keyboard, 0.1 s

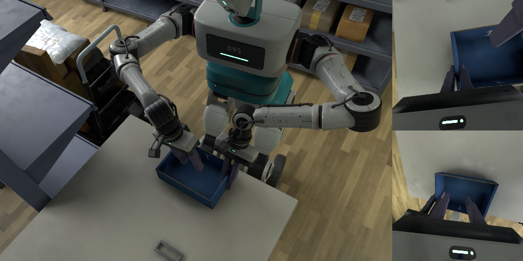R -83 919 529, 24 97 -2, -81 21 55, 51. L 23 1015 504, -22 91 -34, -84 0 55, 15. Base. Camera 1879, -6 81 58, 100 8 0

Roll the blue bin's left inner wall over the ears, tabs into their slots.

R> a13 r4 w12 z13 L> r9 z13
